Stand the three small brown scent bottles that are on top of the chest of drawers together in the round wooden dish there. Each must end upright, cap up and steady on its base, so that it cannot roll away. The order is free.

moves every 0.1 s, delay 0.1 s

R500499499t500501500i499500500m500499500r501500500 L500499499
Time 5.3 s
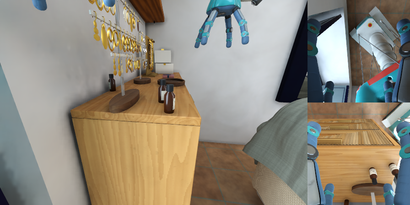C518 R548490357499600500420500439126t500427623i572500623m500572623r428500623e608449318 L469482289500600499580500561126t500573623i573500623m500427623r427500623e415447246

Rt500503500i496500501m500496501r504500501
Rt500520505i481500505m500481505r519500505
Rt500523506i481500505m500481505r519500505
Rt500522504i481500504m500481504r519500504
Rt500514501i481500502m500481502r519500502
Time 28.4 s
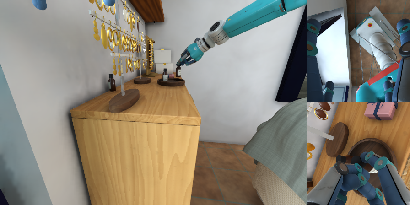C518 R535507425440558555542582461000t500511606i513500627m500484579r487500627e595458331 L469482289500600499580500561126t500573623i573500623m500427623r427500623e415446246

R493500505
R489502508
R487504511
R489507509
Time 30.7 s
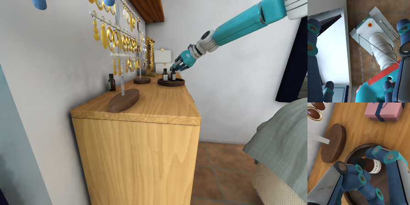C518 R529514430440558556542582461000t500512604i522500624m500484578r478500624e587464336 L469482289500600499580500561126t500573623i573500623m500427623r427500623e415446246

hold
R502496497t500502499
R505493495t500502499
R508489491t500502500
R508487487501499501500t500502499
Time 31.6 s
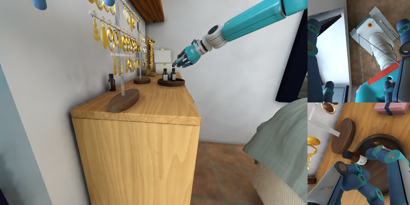C518 R529509420434552554540585466000t500511607i523500623m500484579r477500623e596460331 L469482289500600499580500561126t500573623i573500623m500427623r427500623e415447246

R467504468506489510500
R465506468507489511500
R464507467506490511500t500502499
R465506467506490511500
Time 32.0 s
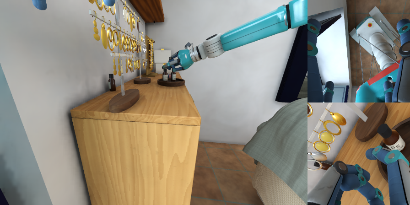C518 R514511407420537547531593480000t500512606i523500623m500484578r477500623e601468329 L469482289500600499580500561126t500573623i573500623m500427623r427500623e415447246

R464506467506491511500t500502499
R465507468505492512500
R464506469505491512500
R465506470506491512500t500503497
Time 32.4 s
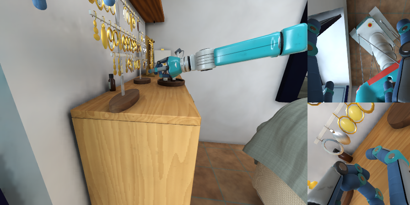C518 R496515391408518536516598491000t500511607i523500623m500484579r477500623e601490329 L469482289500600499580500561126t500573623i573500623m500427623r427500623e415447246

R468505472505492511500
R473504476505493510500t500503497
R481501483504494507500e487526497
R488501489502496504500e491514499
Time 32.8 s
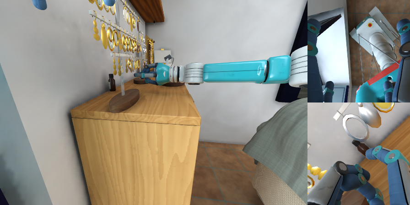C518 R484517381404503528503600499000t500512606i523500623m500484578r477500623e596505328 L469482289500600499580500561126t500573623i573500623m500427623r427500623e415446246

R494499494e496506500
R499499498500500501500t500502499e498503500
hold
hold
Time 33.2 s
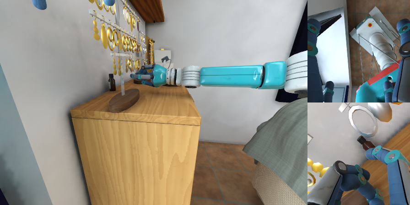C518 R482517379403500525500600500000t500511608i523500623m500484578r477500623e594509327 L470482289500600499580500561126t500573623i573500623m500427623r427500623e415446246

Rt500506492
Rt500508488
Rt500508489
hold
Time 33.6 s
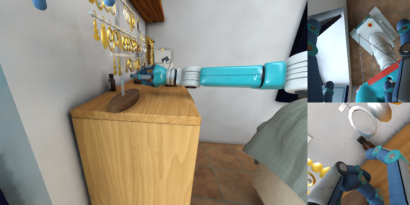C518 R482518379403500525500600500000t500513603i523500623m500484578r477500623e594509327 L469482289500600499580500561126t500573623i573500623m500427623r427500623e415447246

hold
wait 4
R496499500
R490500501t500506492
R482500503
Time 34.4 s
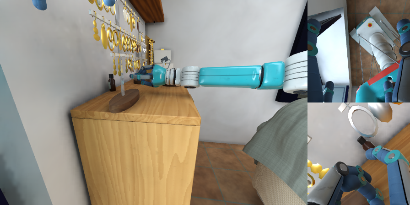C518 R481518379403500525500600500000t500514603i523500623m500485578r477500623e593509327 L469482289500600499580500561126t500573623i573500623m500427623r427500623e415447246

R477500505500501500500
R475500505500502500500
R476501504t500506493
R479501504
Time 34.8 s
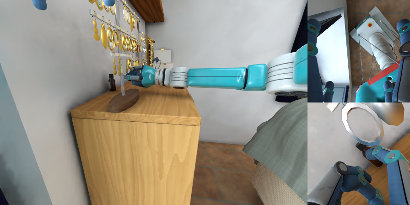C518 R471519382404500527500600500000t500514602i523500623m500485578r477500623e585511330 L469482289500600499580500561126t500573623i573500623m500427623r427500623e415446246

R481500504500501500500
R481499504
R481499504501501500500
R481499504
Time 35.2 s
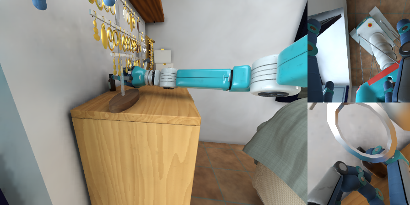C518 R461519384404500528500600500000t500514603i523500623m500485578r477500623e574512333 L469482289500600499580500561126t500573623i573500623m500427623r427500623e415446246

R483499504
R488498503t500506492
R492498502
hold
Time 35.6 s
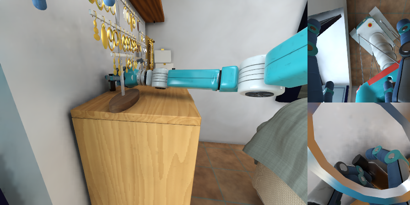C518 R455519386404500528500600500000t500514602i523500623m500485578r477500623e568512334 L470482289500600499580500561126t500573623i573500623m500427623r427500623e415446246

Rt500506493
R501499499
Rt500506493
hold
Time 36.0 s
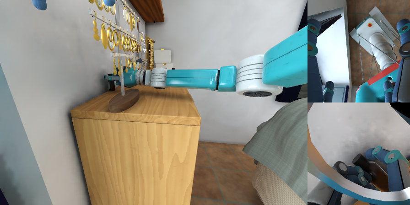C518 R455520386404500528500600500000t500514603i523500623m500484577r477500623e567512334 L469482289500600499580500561126t500573623i573500623m500427623r427500623e415447246

Ri499500500r501500500
Ri492500501r508500501
Rt500507490
Rt500506492i492500501r508500501
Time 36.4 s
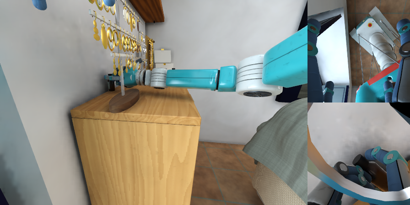C518 R455520386404500528500600500000t500514602i519500624m500485578r482500624e567512334 L469482289500600499580500561126t500573623i573500623m500427623r427500623e415447246

Ri492500500r508500500
Ri491500498r510500498
Rt500506493i491500498r508500498
Rt500506494i489500497r512500497
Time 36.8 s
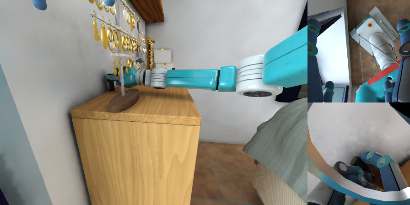C518 R455520386404500528500600500000t500514602i514500625m500484577r487500625e567512334 L469482289500600499580500561126t500573623i573500623m500427623r427500623e415447246

Rr512500496
Ri487500495
Rt500506492
Rt500506492i486500494
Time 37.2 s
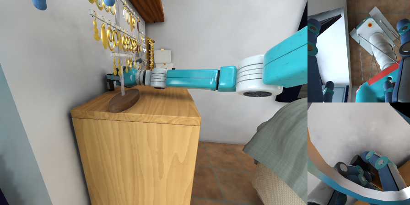C518 R455520386404500528500600500000t500514603i514500627m500485578r489500626e567512334 L469482289500600499580500561126t500573623i573500623m500427623r427500623e415447246

Rt500506492
hold
hold
hold
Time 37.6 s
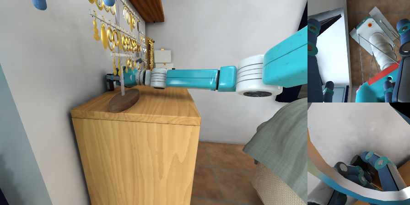C518 R455520386404500528500600500000t500514602i514500627m500485578r488500626e567512334 L469482289500600499580500561126t500573623i573500623m500427623r427500623e415447246

hold
hold
hold
hold
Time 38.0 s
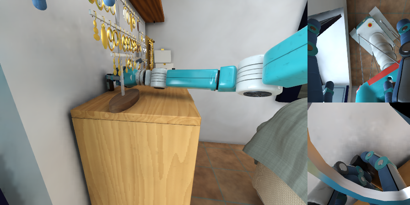C518 R455520386404500528500600500000t500514603i514500627m500484577r488500626e567512334 L469482289500600499580500561126t500573623i573500623m500427623r427500623e415447246

hold
R501497499
R504496498
R508495497
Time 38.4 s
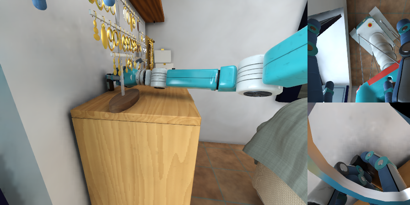C518 R455519386404500528500600500000t500514602i514500627m500485578r488500626e568512334 L469482289500600499580500561126t500573623i573500623m500427623r427500623e415447246

R512496496
R516497495
R520498495
R521498495
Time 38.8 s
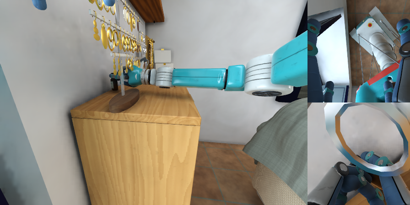C518 R461519384404500528500600500000t500514602i514500627m500485577r488500626e573512333 L469482289500600499580500561126t500573623i573500623m500427623r427500623e415446246

R521498494
R522498495
R523497496
R524497496
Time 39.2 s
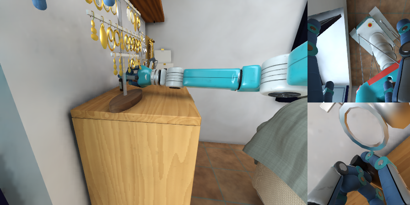C518 R470518382404500529500600501000t500514602i514500627m500484577r488500626e582512331 L469482289500600499580500561126t500573623i573500623m500427623r427500623e415446246

R526497496
R528496497
R531495502500498500500e523488494
R534493508500497500500
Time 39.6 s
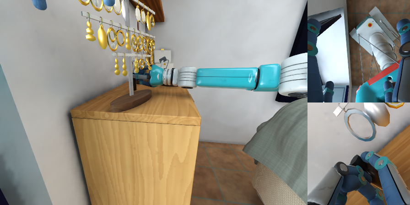C518 R483517382404500527500600500000t500514602i514500627m500485577r488500626e594509327 L470482289500600499580500561126t500573623i573500623m500427623r427500623e415446246

R536492515
R538492521500499500500
R539491525500501500500
R541492528500503500500
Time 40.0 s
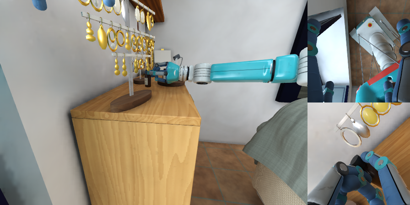C518 R499514390404500526500600500000t500514602i514500627m500485577r488500626e601503326 L469482289500600499580500561126t500573623i573500623m500427623r427500623e415447246

R542492529500504500500
R543493529500505500500
R543492529500505500500e506489499
R541493528500505501500e503490501
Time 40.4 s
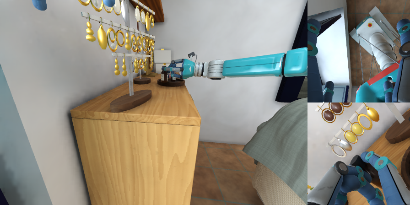C518 R516512402405500532501600500000t500514602i514500627m500485577r488500626e604500325 L469482289500600499580500561126t500573623i573500623m500427623r427500623e415447246

R537493525500504501500e500493502
R531494521500503500500
R523494515500503500500
R514496509
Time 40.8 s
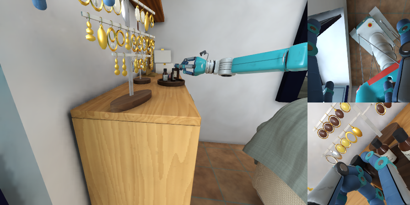C518 R532509413407500538500600500000t500514602i514500627m500485577r488500626e604496326 L469482289500600499580500561126t500573623i573500623m500427623r427500623e415446246

R507498504500501500500
hold
hold
hold
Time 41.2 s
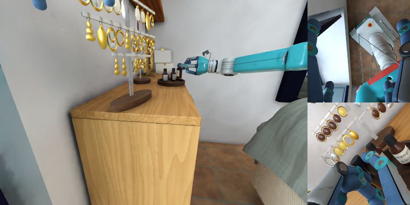C518 R533509414408500538500600500000t500514602i514500627m500485577r488500626e604496326 L469482289500600499580500561126t500573623i573500623m500427623r427500623e415447246

hold
R497499501
R493500503
R489502505
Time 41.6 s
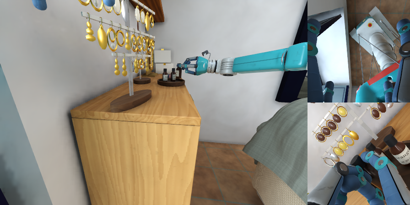C518 R532510415408500538500600500000t500514601i514500627m500485577r488500626e602496327 L469482289500600499580500561126t500573623i573500623m500427623r427500623e415447246

R487504506
R491506504
R496507501
R499507500
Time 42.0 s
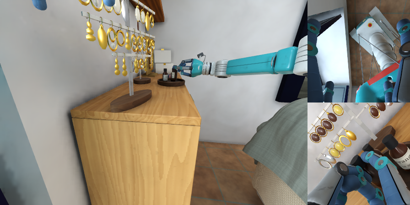C518 R528513417408500538500600500000t500514602i514500627m500485577r488500626e598499329 L469482289500600499580500561126t500573623i573500623m500427623r427500623e415447246

R500507500
R500505500
R501503499
hold
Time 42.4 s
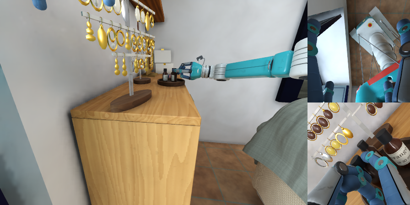C518 R528516417408500538500600500000t500514602i514500627m500484577r488500626e597501329 L469482289500600499580500561126t500573623i573500623m500427623r427500623e415447246

hold
hold
hold
Rt500506492i504500500r495500500
Ri508500500r492500500
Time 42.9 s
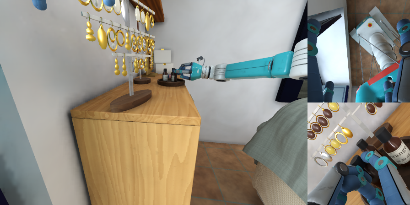C518 R528516417408500538500600500000t500514602i514500627m500485577r488500626e597501329 L469482289500600499580500561126t500573623i573500623m500427623r427500623e415447246

hold
Rt500506493i508500500r492500500
Ri503500500
Rt500506494i502500498r496500499
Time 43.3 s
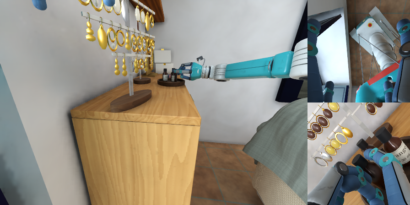C518 R528516417408500538500600500000t500514601i521500627m500485577r481500626e597501329 L469482289500600499580500561126t500573623i573500623m500427623r427500623e415447246

Ri501500498r498500498
Ri502500498
Ri501500498
Rt500506492r499500499
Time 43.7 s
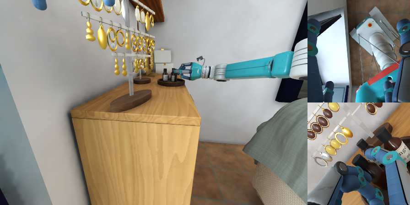C518 R528516417408500538500600500000t500514603i523500624m500485577r478500624e597501329 L469482289500600499580500561126t500573623i573500623m500427623r427500623e415447246

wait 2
R503498498
R508497496
R515495493
R523494491
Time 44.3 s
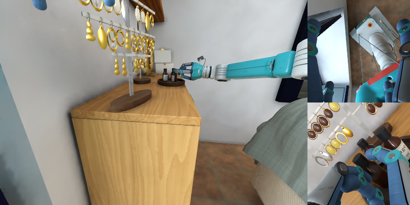C518 R529516416408500538500600500000t500514602i523500623m500485577r477500623e598500328 L469482289500600499580500561126t500573623i573500623m500427623r427500623e415447246

R531492487
R537490485
R537489484
R533489485
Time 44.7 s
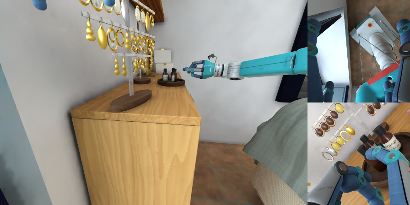C518 R544512410408500538500600500000t500514603i523500623m500484577r477500623e611495321 L470482289500600499580500561126t500573623i573500623m500427623r427500623e415447246

R525492489
R516495493
R508497497t500506493
hold
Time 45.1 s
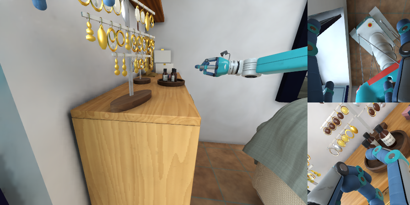C518 R553510407408500538500600500000t500514602i523500623m500485577r477500623e615492317 L469482289500600499580500561126t500573623i573500623m500427623r427500623e415447246

hold
hold
R496499495500500499500
R491499490499500497500
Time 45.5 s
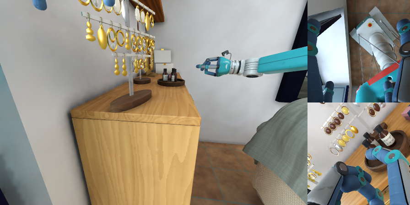C518 R553510406408500538500600500000t500514603i523500623m500484577r477500623e615492317 L469482289500600499580500561126t500573623i573500623m500427623r427500623e415447246

R485499483498499495500e509483494
R478501476498499493500e510478493
R472502470497498491500
R468501466496498490500
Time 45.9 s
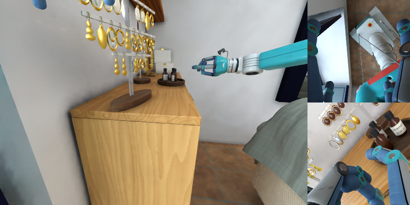C518 R545511398408509537509600497000t500514602i523500623m500485577r477500623e619486314 L469482289500600499580500561126t500573623i573500623m500427623r427500623e415446246

R466502464496498489500
R466502464496498489500
R468504464496498489500
R469507464496497489500
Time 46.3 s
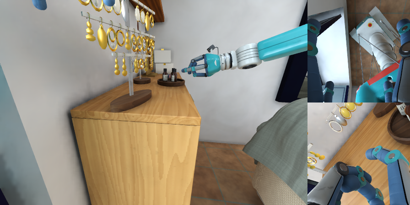C518 R528513381410529533527596491000t500514603i523500623m500485577r477500623e620471312 L469482289500600499580500561126t500573623i573500623m500427623r427500623e415447246

R469511464496497489500
R472512466497498490500
R481509475498498493500
R490505485498499495500
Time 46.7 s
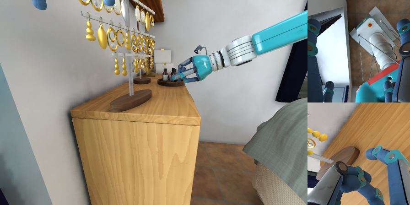C518 R517519367414542528541591488000t500514603i523500623m500484577r477500623e617465315 L469482289500600499580500561126t500573623i573500623m500427623r427500623e415446246

R494503490499499497500
R494502491499499497500
R494503491499499497500
R493502491499499497500
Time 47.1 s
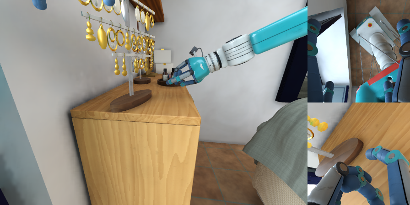C518 R514520363416547527545588487000t500514602i523500623m500485577r477500623e615463316 L469482289500600499580500561126t500573623i573500623m500427623r427500623e415446246

R494503491499499497500
R494503491499499497500
R494503492
R494502493499500498500
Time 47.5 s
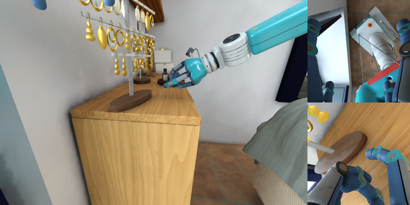C518 R511522360417550526548587486000t500514603i523500623m500484577r477500623e613461318 L469482289500600499580500561126t500573623i573500623m500427623r427500623e415446246

R496502493499500497500
R496501493
R495501492499500498500
R496502493499500497500
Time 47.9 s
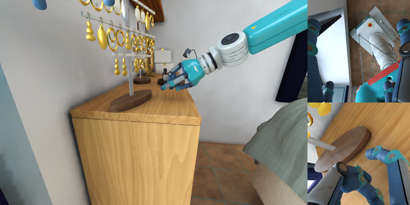C518 R510523357418552525550586485000t500514602i523500623m500485577r477500623e610458320 L469482289500600499580500561126t500573623i573500623m500427623r427500623e415446246

R496501494
R496501493500499498500
R497502493499499498500
R495501493499500498500
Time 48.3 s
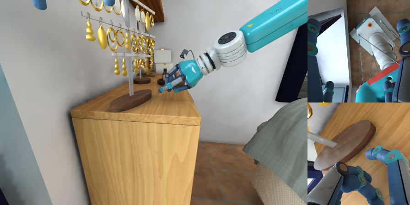C518 R507525354420555523553584485000t500514603i523500623m500485577r477500623e606453322 L470482289500600499580500561126t500573623i573500623m500427623r427500623e415446246

R494502491499500497500
R495502493
R498500497500500499500
hold
